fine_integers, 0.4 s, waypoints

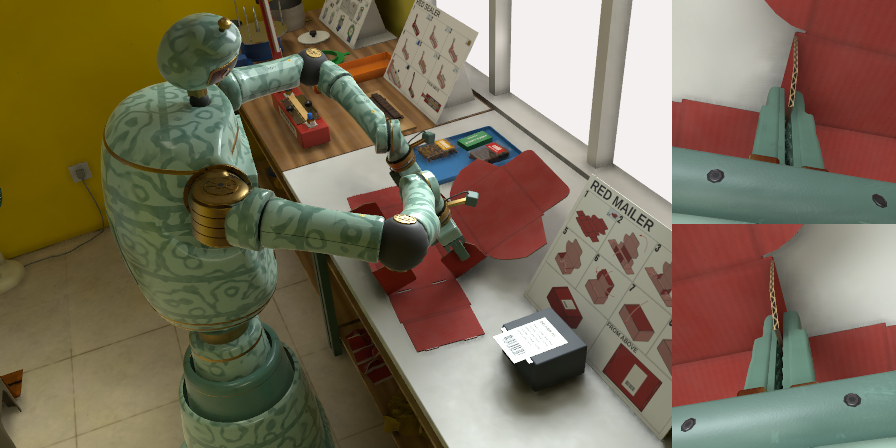R 557 -126 852, 43 -1 -90, -2 -100 0, 2. L 560 116 853, 41 -3 -91, -2 -100 2, 2. Base. Camera 109 -1281 1845, 12 81 -58, 96 -24 -13
55663,-12573,85235,30639,-257,6856,216,56044,11567,85303,30484,-316,6500,217,0,0,0

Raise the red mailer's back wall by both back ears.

53857,-12163,85394,29616,-1,10504,0,54029,12075,85503,29513,-156,10142,0,-1,3,0
